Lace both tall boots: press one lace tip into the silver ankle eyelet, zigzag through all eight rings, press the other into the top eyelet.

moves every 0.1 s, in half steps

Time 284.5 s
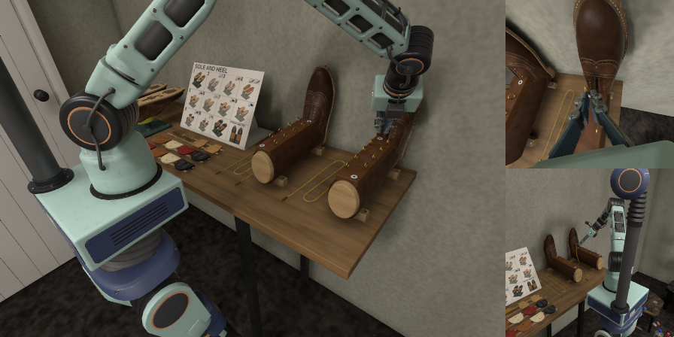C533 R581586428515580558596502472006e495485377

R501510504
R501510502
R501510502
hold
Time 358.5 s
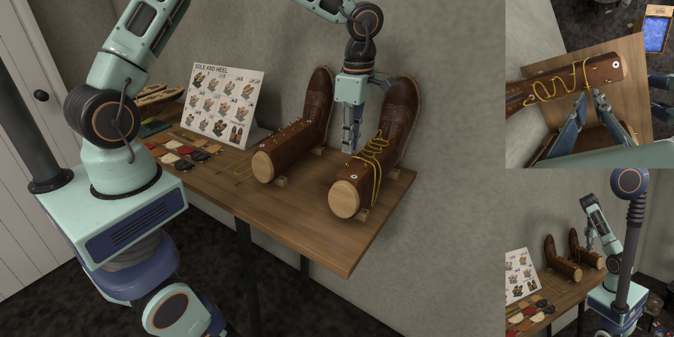C533 R554588409501600500434500425016e474480418

R505528496
R503522497
R499512498
R500504500
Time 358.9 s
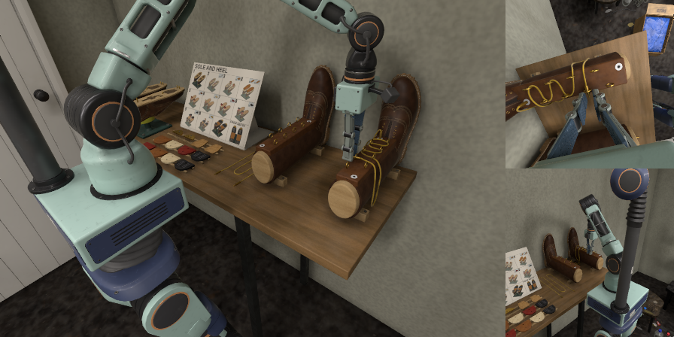C533 R555592409500600500434500425016e476482418

hold
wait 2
R500500500500500500484
hold
hold
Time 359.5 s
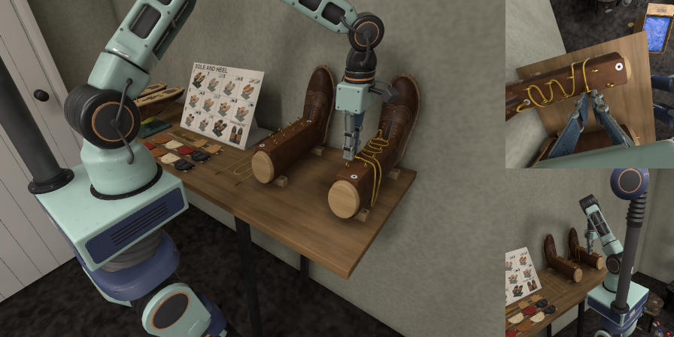C533 R555592409500600500434500425006e476482418

hold
hold
hold
R493498505
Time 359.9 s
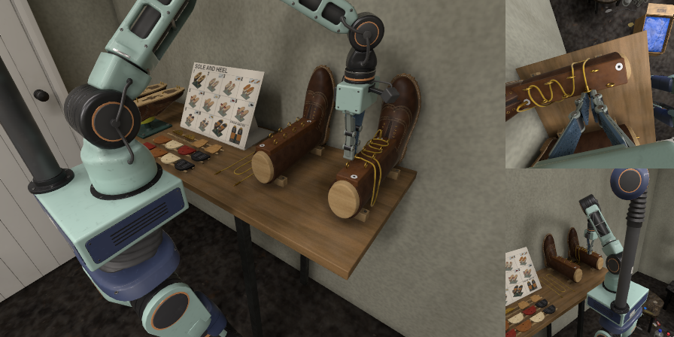C533 R555592409500600500434500425006e476482418

R486494514
R474488522500496500500
R462478530501488502500
R447464536500466506500
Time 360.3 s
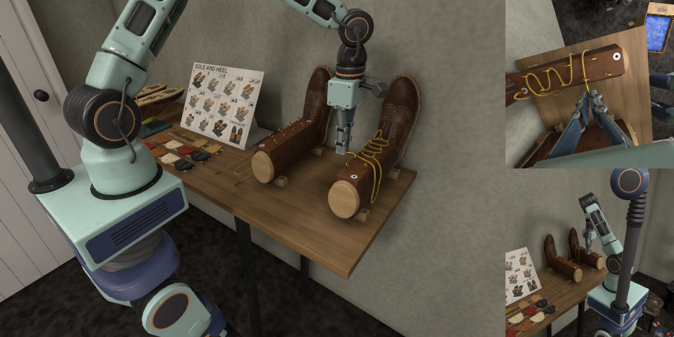C533 R549589413500600501437500422006e471478419

R437446537501438508500
R430432537501420510500e446452474
R424426537502412512500e445456471
R423426540500410513500
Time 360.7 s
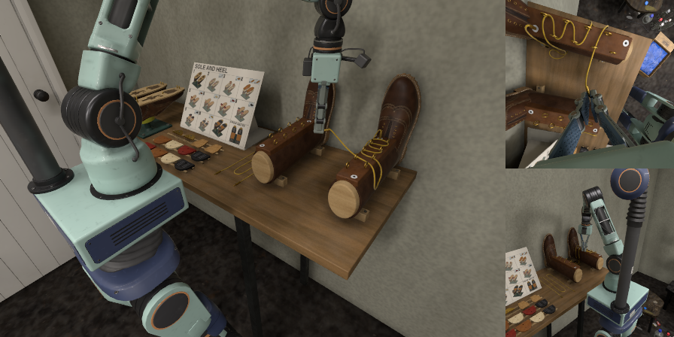C533 R534575422494600500488499401006e459468413

R424428537500410513500
R426428537502410512500
R430430535502414512500
R441440531500426511500
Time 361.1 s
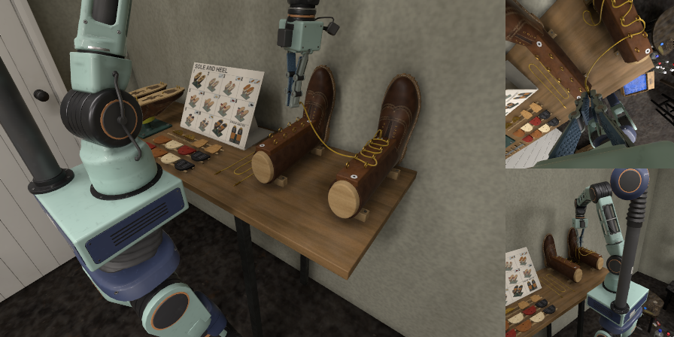C533 R518560430488599494553502415006e449461404

R457458524501444508500
R480482509502456506500
R502502495503460501500
R524524479504452501500
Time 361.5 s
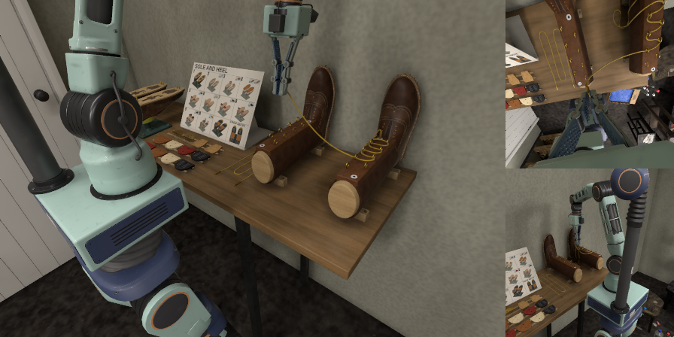C533 R513554432487599490581505441006e446459402

R545544465508434499500
R560556453509420497500
R563560450511412494500
R563560450511408494500
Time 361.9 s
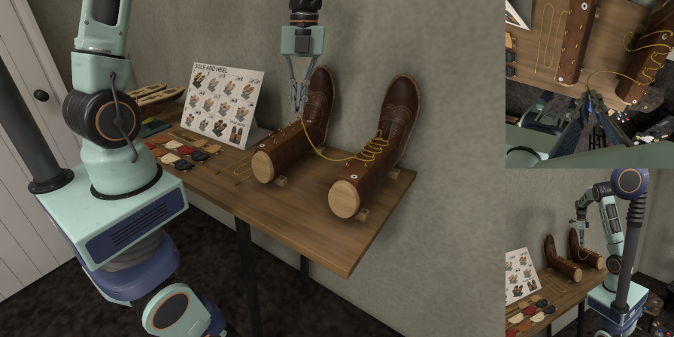C533 R523564424492599491599507485006e453461401

R565560449511408496500
R563560450511410496500
R563558450511408496500
R561548451509424495500
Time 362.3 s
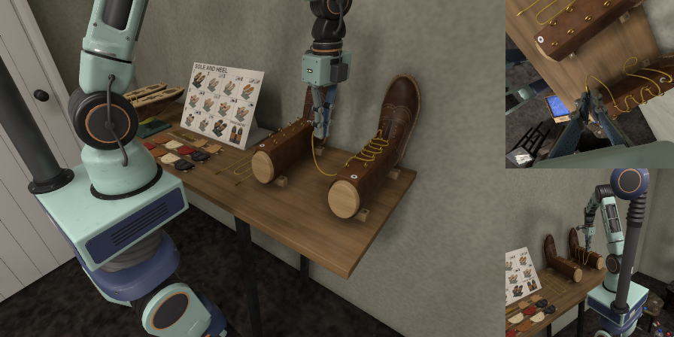C533 R537578413498600497585504552006e465465398

R558534454505456496500e547520488
R552522456503480497500e542522494
R552516454
R545512459499498498500
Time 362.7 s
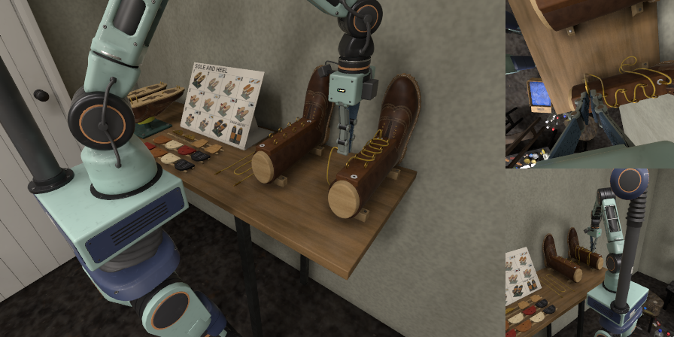C533 R551585402500600501566500575006e475470395

R534508469
R520504484
hold
R502498499
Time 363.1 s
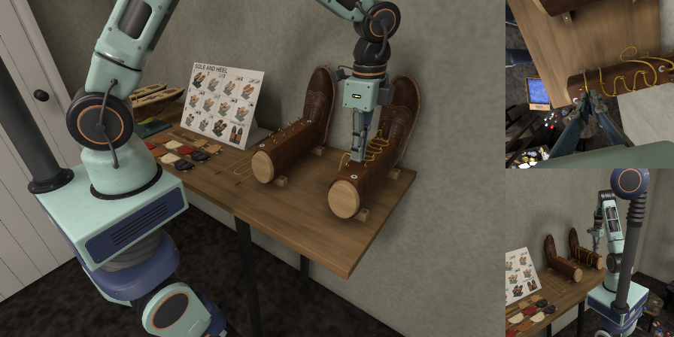C533 R556586397500600500566500575006e479472394

R500498500
hold
hold
hold
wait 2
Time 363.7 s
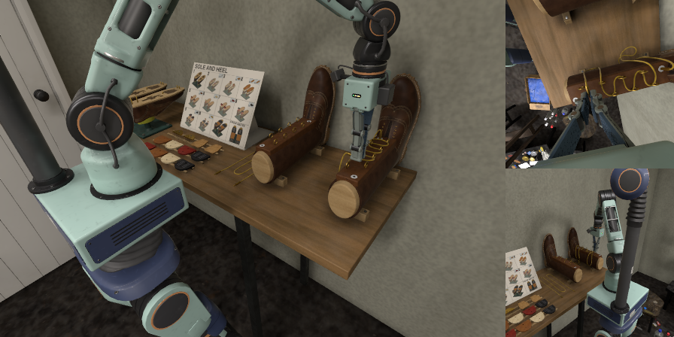C533 R556586397500600500566500575006e479472394

R501512502
R501522502
R501526502
R499522503
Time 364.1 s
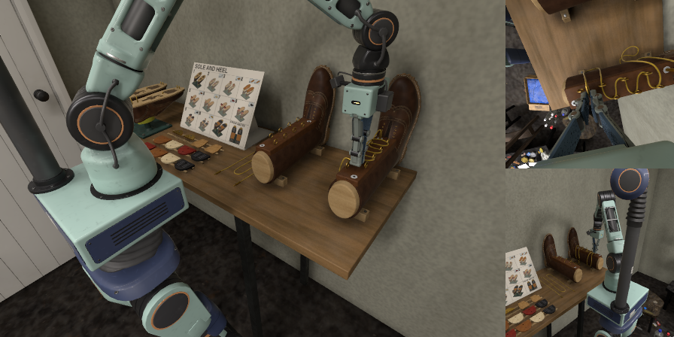C533 R556591398500600500566500575006e480473394

R498514501
R498504501500500500510
R498500501501500502507
hold
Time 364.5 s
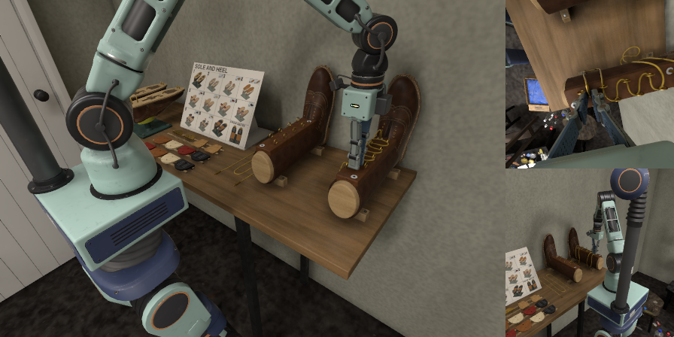C533 R555592398499600500566500575013e481474395

hold
R502496499
R502478499
R502460499499500498503
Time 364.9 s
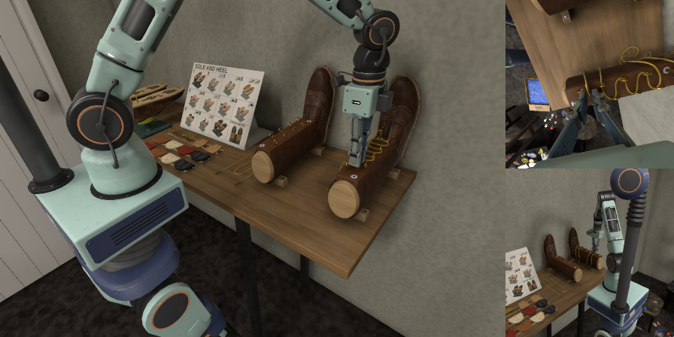C533 R556588398500600500566500575013e480473394

R492464507
R479478518
R469496526
R466512529
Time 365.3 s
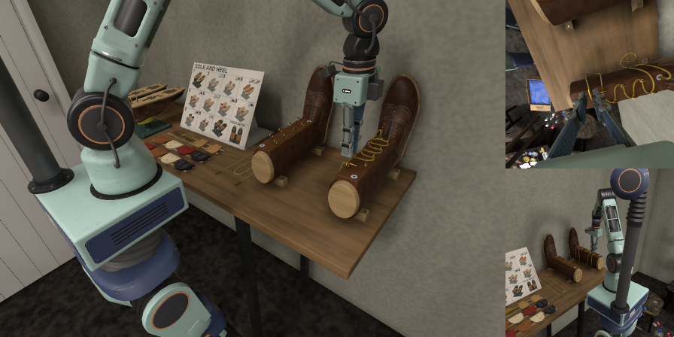C533 R551585402501600500566500576016e475470395

R481526517
R497534503
R505532496501500502500
R505524496
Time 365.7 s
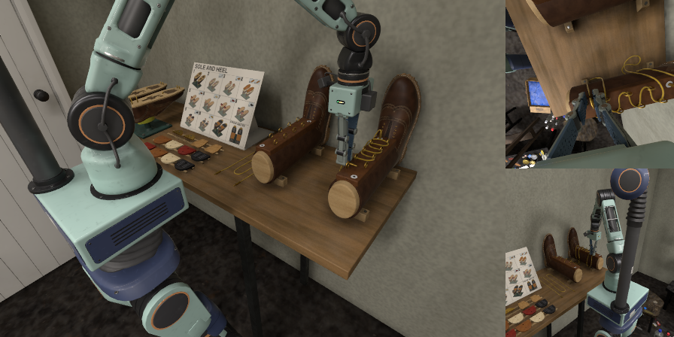C533 R550592403500600500566500575016e476471396

R502512499
hold
hold
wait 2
R500504500500500500484
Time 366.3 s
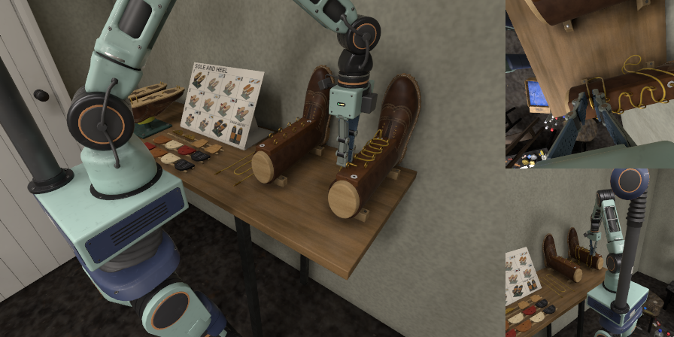C533 R550592403500600500566500575016e477472396

hold
hold
hold
hold
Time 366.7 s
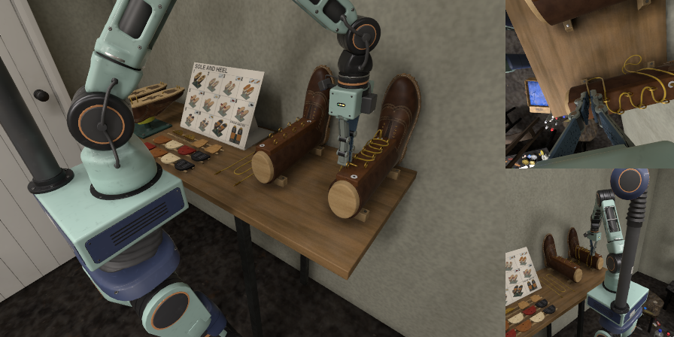C533 R550592403500600500566500575006e477472396

hold
R503498501504500505500
R505490502510500511500
R509484501515500518500
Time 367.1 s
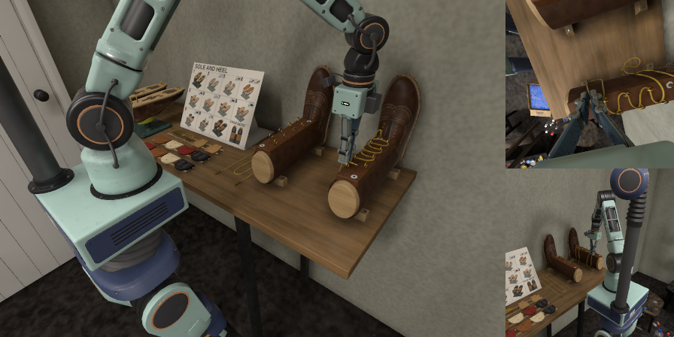C533 R550591403494600505566500575006e479473394

R511478500521500524500
R513482500521500522500
R516490492514500514500
R517498488506500506500
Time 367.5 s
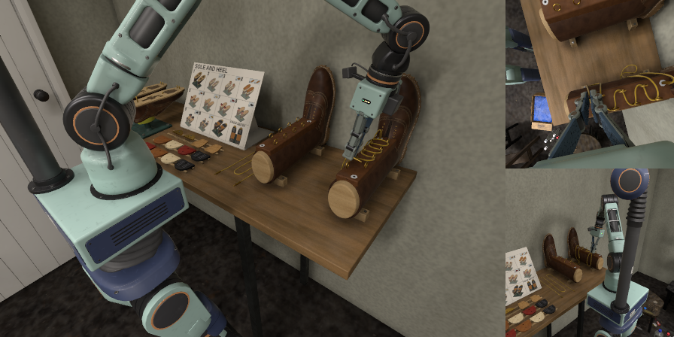C533 R554588402481597516566500575006e488479389

R517504488e516516498
R518508485
R518508485
R514508486494500494500
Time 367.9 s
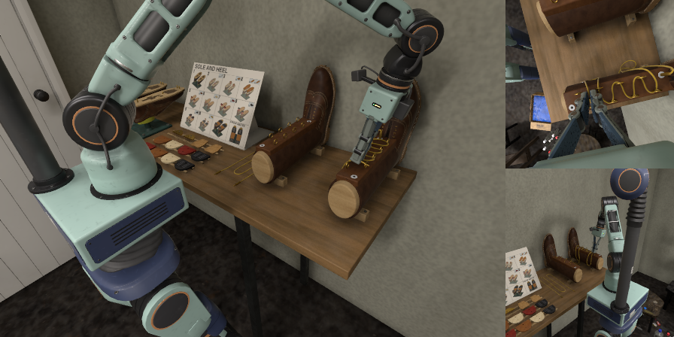C533 R557590399481597517566500575006e491482388

R508510493485500482500
R503506497481500477500
R501504497481500477500
R503504497486500484500
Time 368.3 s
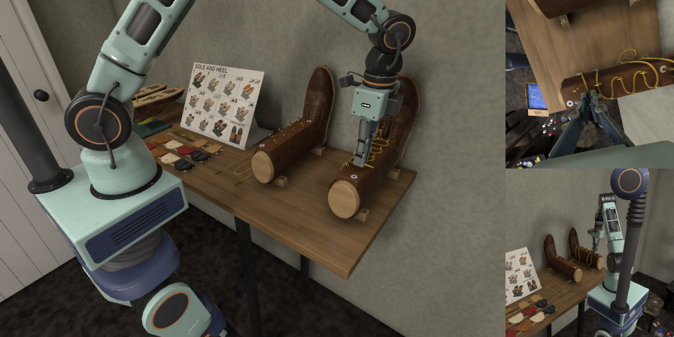C533 R558591398496600504566499576006e485477392

hold
R502500499498500501510
R502500499501500502507
R502500499500500500500
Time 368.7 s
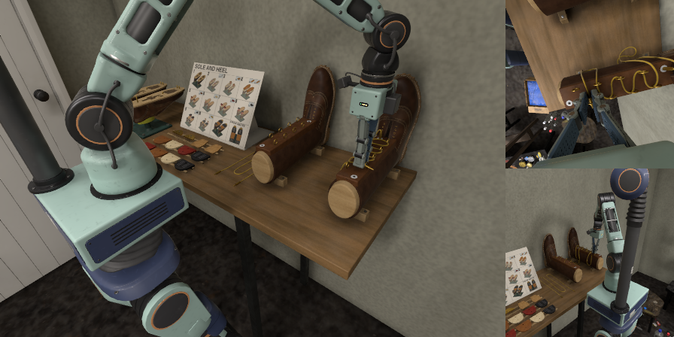C533 R559591398497600503566500575013e484477394

hold
R499492498497500499500
R496474501496500495500
R501464497496500495503
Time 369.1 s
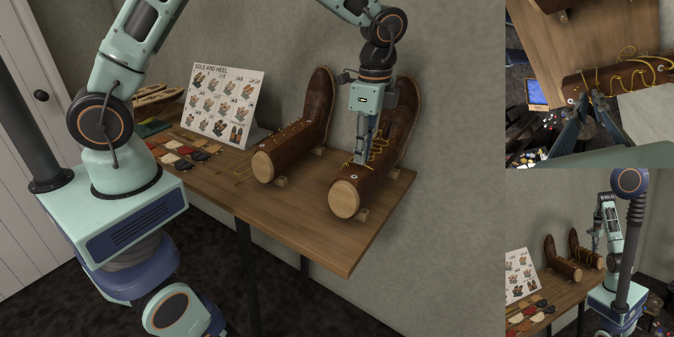C533 R558587398499600501566500576013e482475394

R511472488
R526490478
R532506472500500500500
R524518479
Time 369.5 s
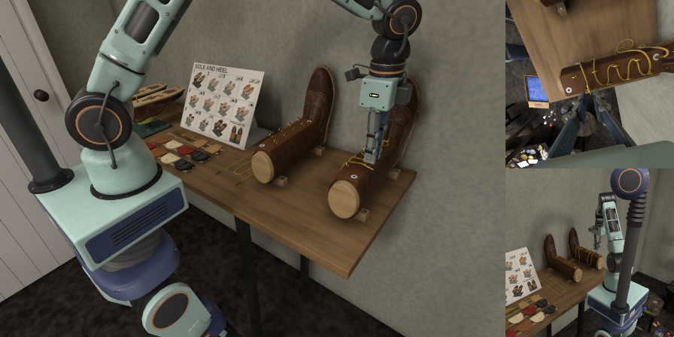C533 R563586394500600500566500576016e484476393

R510526492
R501526502
R497524503
R497518503
